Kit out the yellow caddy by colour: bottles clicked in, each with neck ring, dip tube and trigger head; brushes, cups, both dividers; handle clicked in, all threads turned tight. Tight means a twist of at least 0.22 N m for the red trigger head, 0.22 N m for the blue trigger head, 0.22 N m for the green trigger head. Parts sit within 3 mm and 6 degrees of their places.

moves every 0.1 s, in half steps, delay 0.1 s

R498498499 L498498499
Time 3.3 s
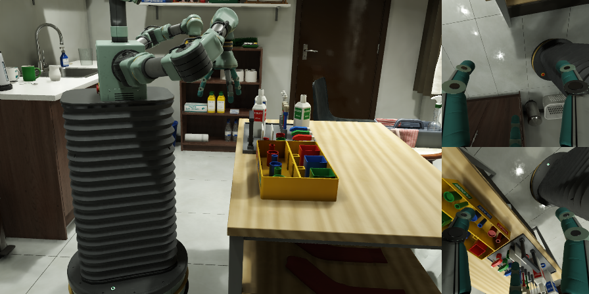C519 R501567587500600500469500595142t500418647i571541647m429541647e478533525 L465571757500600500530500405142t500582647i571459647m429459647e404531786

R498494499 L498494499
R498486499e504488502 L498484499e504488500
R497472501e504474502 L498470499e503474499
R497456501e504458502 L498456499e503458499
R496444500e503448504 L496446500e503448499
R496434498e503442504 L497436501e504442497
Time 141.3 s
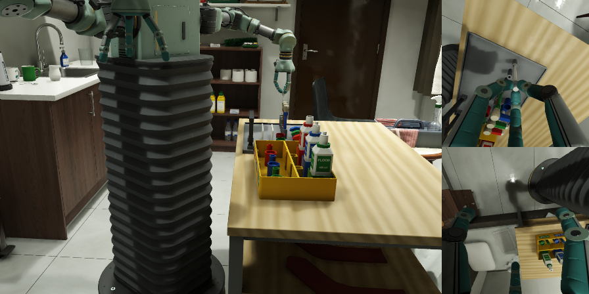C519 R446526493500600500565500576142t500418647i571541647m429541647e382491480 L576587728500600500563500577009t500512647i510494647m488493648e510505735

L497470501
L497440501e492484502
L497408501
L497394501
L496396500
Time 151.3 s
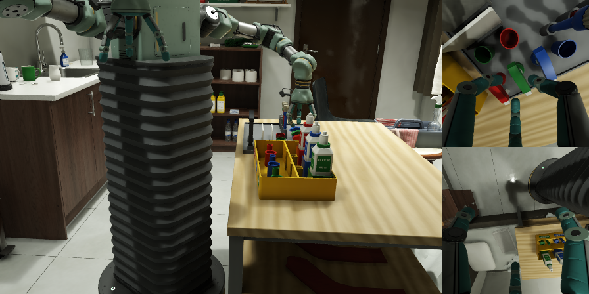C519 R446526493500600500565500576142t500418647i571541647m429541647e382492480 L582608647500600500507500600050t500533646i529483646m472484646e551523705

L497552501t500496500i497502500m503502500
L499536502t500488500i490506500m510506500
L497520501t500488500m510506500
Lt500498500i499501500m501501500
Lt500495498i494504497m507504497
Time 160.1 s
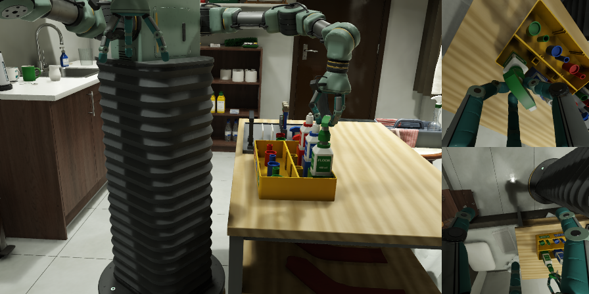C519 R446526492500600500565500576142t500418647i571541647m429541647e382492480 L580577535494600503408493539022t500524647i511488643m488488643e559504599

L499476506i512497503m488497503
L497466505i510498503m489498503
L497460505500498500500i506499501
L497460505500492500500i504500501m496499501
L499472506500482500500
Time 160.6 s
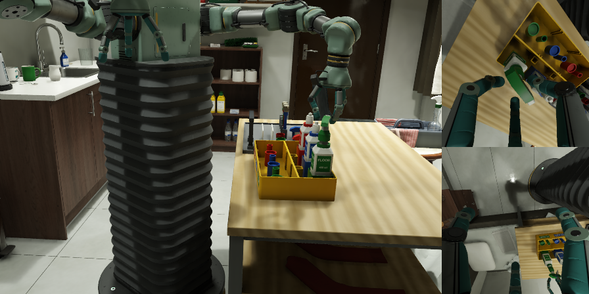C519 R446526493500600500565500576142t500418647i571541647m429541647e382492480 L580572535494600503408493539045t500532647i525484646m474485646e559501600

L501484507500466500500
L500494509500442500500
L499496511500420500500
L496498511500396500500
L497498514499382497500
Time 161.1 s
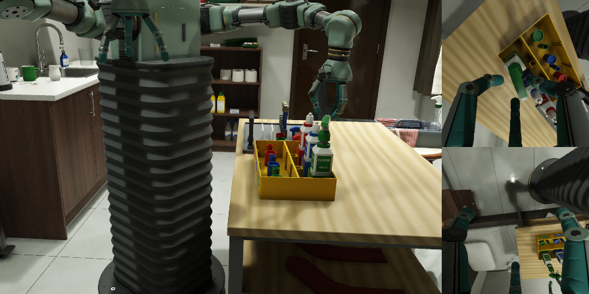C519 R446526492500600500565500576142t500418647i571541647m429541647e382492480 L580569536493600501401493509047t500532647i527484647m473484647e560500602

L495498513499372497500
L493498512501368498500e512512525
L492498511500366500500e511514517
L490498510500366500500e509518512
L491498509501368498500
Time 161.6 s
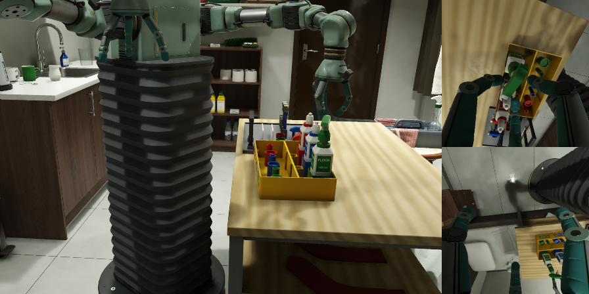C519 R446526493500600500565500576142t500418647i571541647m429541647e382492480 L579569538496600496433495426047t500532647i527484647m473484647e564501608

L492498507503368499500
L492498507502368501500
L490498506502368501500
L489498503502368501500
L490496501502368501500
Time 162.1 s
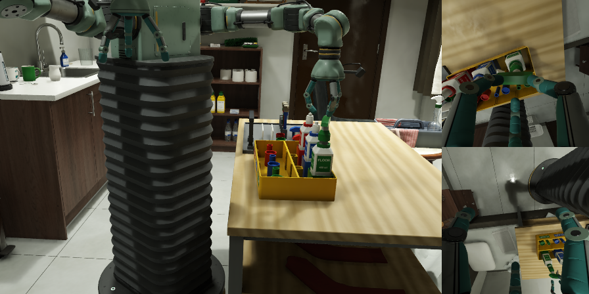C519 R446526492500600500565500576142t500418647i571541647m429541647e382492480 L577569538501600496524496403047t500532647i527484647m473484647e565503611

L491496500500368500500
L493498501500368500500
L494498499499368502500
L496498498501368503500
L499498497501368503500
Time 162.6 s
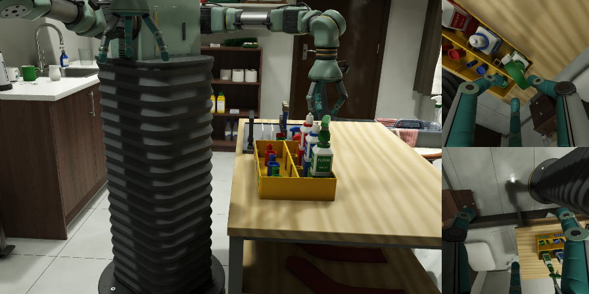C519 R446526492500600500565500576142t500418647i571541647m429541647e382492480 L576569538503600499594497467047t500532647i527484647m473484647e564505609

L498498499501368503500e489524478
L498498499499368502500
L502498501497366501500
L502496501497368501500
L504498502497370501500
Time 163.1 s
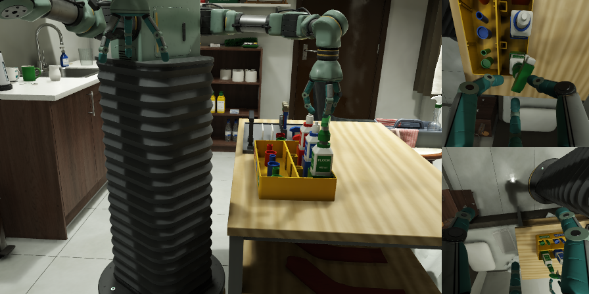C519 R446526492500600500565500576142t500418647i571541647m429541647e382492480 L576569537501600501580499560047t500532647i527484647m473484647e563510606

L504498502499378502500
L503498504499390502500
L503498504500412500500
L502498505498436499500
L503498504498462499500
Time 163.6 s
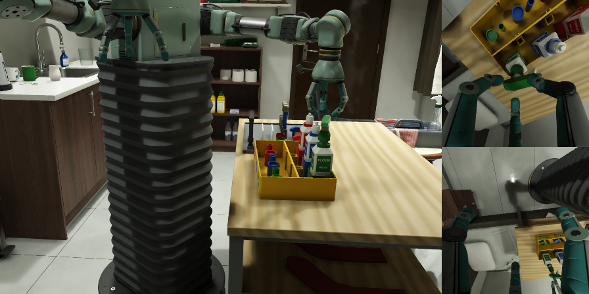C519 R446526492500600500565500576142t500418647i571541647m429541647e382492480 L576569537500600500505500600047t500532647i527484647m473484647e563513606

L500498504
hold
L498496504500500500500
hold
L498498504500500500500
L498506504500496500500
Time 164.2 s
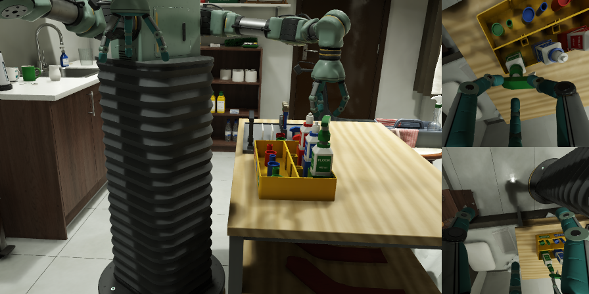C519 R446526493500600500565500576142t500418647i571541647m429541647e382492480 L577569537500600500488500599047t500532647i527484647m473484647e563514606

L498514504500490500500
L498524504
L500530504t500496500i496502500m504503500
L500526504t500488500i490506500m510506500
L500518504t500492498i489506496m510506496
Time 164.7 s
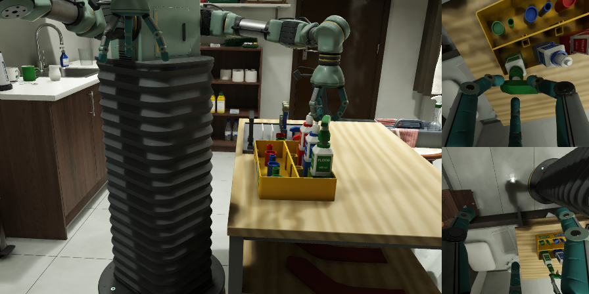C519 R446526492500600500565500576142t500418647i571541647m429541647e382492480 L577573537500600500484500599043t500529647i526485647m474485647e562517606

L498508504t500498500i497501500m503501500
L498504504t500497499i496502498m504502498
L498504504t500485494i482510491m519511491
L500504504500502500500t500474487i470517479m531518479
L500504504500516500500t500479489i474514483m528517481
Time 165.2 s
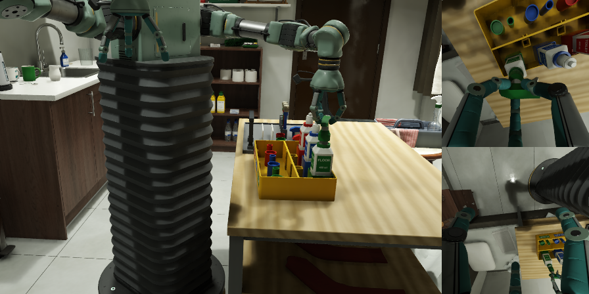C519 R446526493500600500565500576142t500418647i571541647m429541647e382492480 L577576537500600500484500599021t500518644i514494643m481489645e562518606

L500504504500536500500t500484491i480507488m527517482
L502504505500562500500t500485491i483500492m527520481
L502502508500586500500t500490494i488494496m521519486
L502502508500608500500t500488494i486495496m522520485
L505502507502622501500t500487493i484495494m523522483
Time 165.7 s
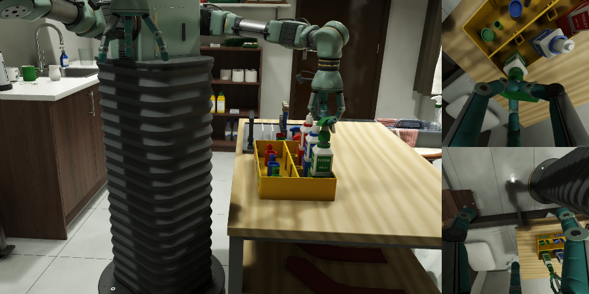C519 R446526493500600500565500576142t500418647i571541647m429541647e382492480 L577576537501600500522500598013t500513642i509503639m484487645e562517607

L506504506502630501500i483495493m524522482
L508504507502634501500t500487493i484493494m523522483
L507504504502634501500t500488493i485492495m521522484
L508504502502634501500t500489494i486491496m521521485e492494489
L506504501500634500500i486490496m520521485
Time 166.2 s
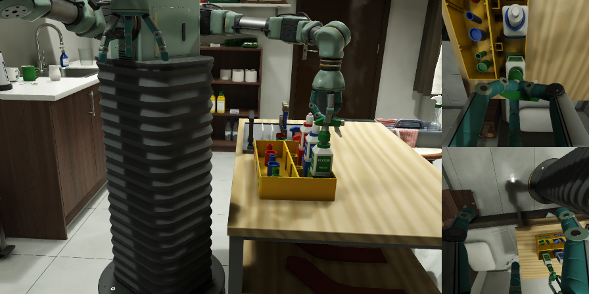C519 R446526493500600500565500576142t500418647i571541647m429541647e382492480 L578576538500600500592500538013t500514643i509503639m482488645e563513607

L507504499500636500500
L505504498500636500500t500490495i487489497m521522485
L505506498501634498500
L502506496501634498500t500489494i487502493m527515485
L502506496501634498500
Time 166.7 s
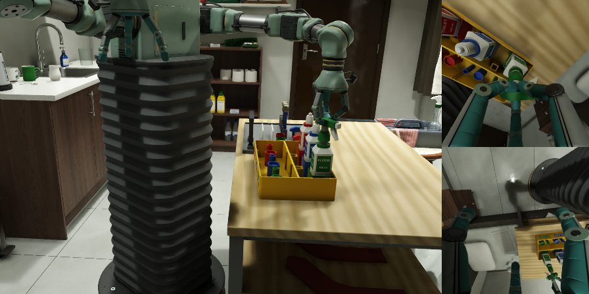C519 R446526493500600500565500576142t500418647i571541647m429541647e382492480 L580576537500600500582500443013t500513643i507501640m479489645e562510605

L499506497501636498500t500490494i488501493m526514485
L499506497500636500500i488499494m522516487
L496504498500636500500t500491495i489498495m519517488
L496504498500634500500i488498495m519518488
L494504499499634497500t500490494i487498494m520519487
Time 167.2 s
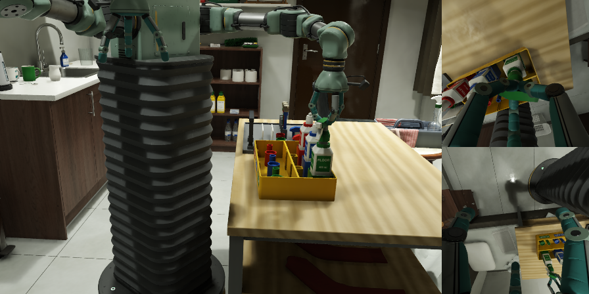C519 R446526493500600500565500576142t500418647i571541647m429541647e382491480 L579576535499600500497500400013t500513643i508503639m483487645e561507603

L494504499499634497500
L493504501498634499500t500489494i486498493m521519487
L494504503500634500500
L493506505500636500500t500488494i485498493m521520486
L493506505500634500500
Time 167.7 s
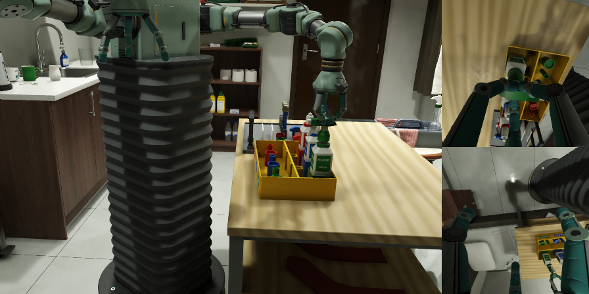C519 R446526493500600500565500576142t500418647i571541647m429541647e382491480 L578576534500600500415500447013t500513643i508503639m482487645e560505602

L493504505500624500500
L494504506499612502500
L494504506499590502500t500489494i486496494m520520487
L496504507499568502500
L497504505500540500500t500490495i487496495m519519488
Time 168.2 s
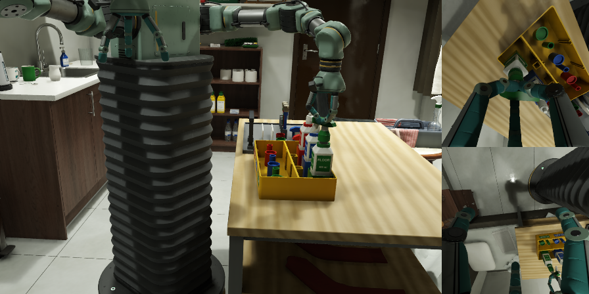C519 R446526493500600500565500576142t500418647i571541647m429541647e382491480 L577576535500600501404500528013t500514643i508503639m481488645e560502602

hold
L497504505499506502500t501491495i489495496
Lm519518488
Li490495497m518517489
Lt500494497i495499498m515512493
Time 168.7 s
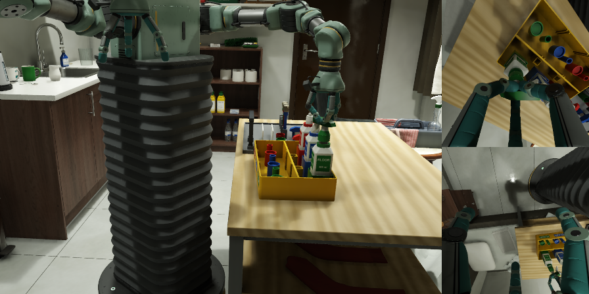C519 R446526493500600500565500576142t500418647i571541647m429541647e382491480 L577576535501600500408500539014t500514643i508502639m480489645e561502602

Lt500498499i497499499m505505498
L500504504t500501500i501500500m499500500
L500502504t500502500i502499500m499499500
L500500504t500503500i503498500m498499500
L500496504t500504500i504497501m498499500
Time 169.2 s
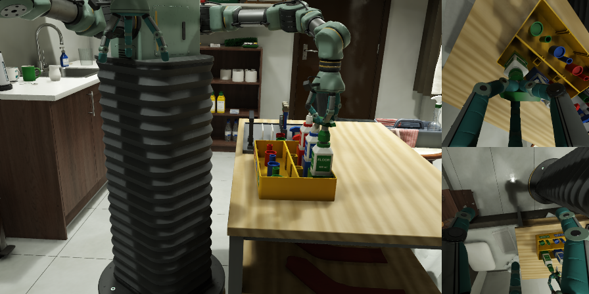C519 R446526492500600500565500576142t500418647i571541647m429541647e382491480 L577577535500600500408500540018t500516643i509502639m478487646e561502602

L499490506t500513502i514488504m492495500
L497476505t500513503i514486506
L497464505i512487505m496498501
L498460504498498499500t500505501i507492503m500500501e498488495
L501462503498492499500e498492499
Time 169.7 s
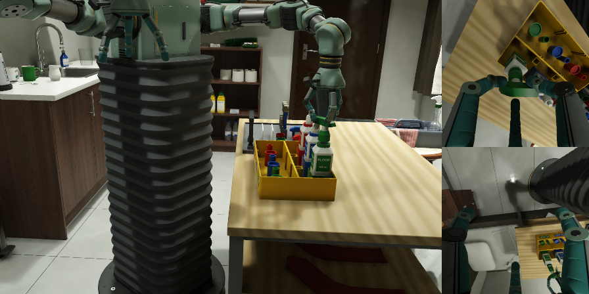C519 R446526493500600500565500576142t500418647i571541647m429541647e382491480 L577573535500600500408500539044t500530646i524487645m471483646e561500603

L501476503500482500500i503498501
L501486503500468500500
L502494501500446500500
L502498501500422500500
L504498502500400500500i500499500
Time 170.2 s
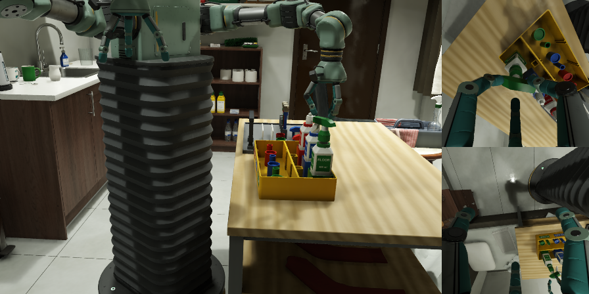C519 R446526492500600500565500576142t500418647i571541647m429541647e382492480 L577569535500600500402500518048t500532646i527485647m472484647e561499603

L504498502500384500500
L505498503500376500500
L505498503500374500500
L506498506500374500500
L506498506498374499500
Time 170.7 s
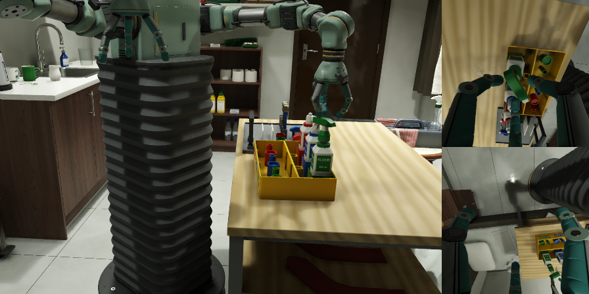C519 R446526493500600500565500576142t500418647i571541647m429541647e382492480 L579569534500600500423500436048t500532646i527484647m472484647e561500603

L505498507498372499500
L504498509500372500500
L503498511500372500500
L501498510500374500500
L499496511500374500500
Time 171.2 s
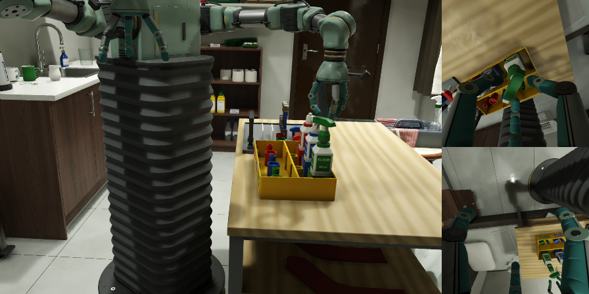C519 R446526493500600500565500576142t500418647i571541647m429541647e382492480 L580569535500600500507500400048t500532646i527484647m472484647e561502603

L499496511500374500500
L499496511500382500500e502520501
L499498511500394500500
L498498508500416500500
L498498508500438500500
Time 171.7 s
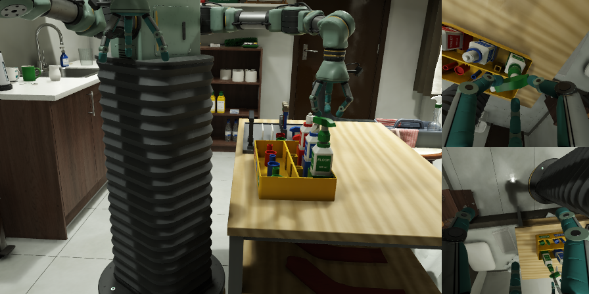C519 R446526492500600500565500576142t500418647i571541647m429541647e382491480 L580569537500600500581500441048t500532646i527484647m472484647e562505605

L497498505500464500500
L498498504500482500500
L498498504
hold
hold
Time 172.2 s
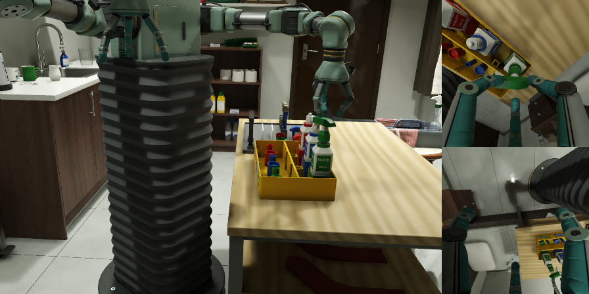C519 R446526492500600500565500576142t500418647i571541647m429541647e382491480 L580569537500600500592500461048t500532646i527484647m472484647e563506606

hold
hold
L500498504
L501498507
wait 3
L498504504500508500500
L497512505500512500500
